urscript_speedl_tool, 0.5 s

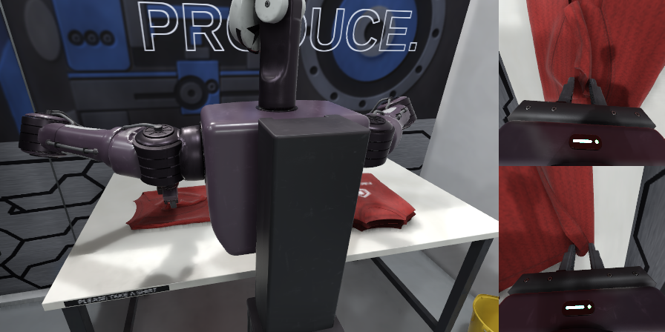R 186 565 1117, -13 77 63, -16 -64 75, 25. L -289 556 907, -10 88 46, 19 47 -86, 28. Base. Camera 1400, 0 41 91, 100 -1 0

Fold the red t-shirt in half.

speedl(in_tool([-0.001, -0.033, -0.039, 0.11, 0.01, -0.01]), a=5) # right
rq_move(190) # right
speedl(in_tool([0.000, 0.003, -0.001, -0.22, 0.01, 0.04]), a=5) # left
rq_move(189) # left
set_base([0.000, 0.000, 0.000])
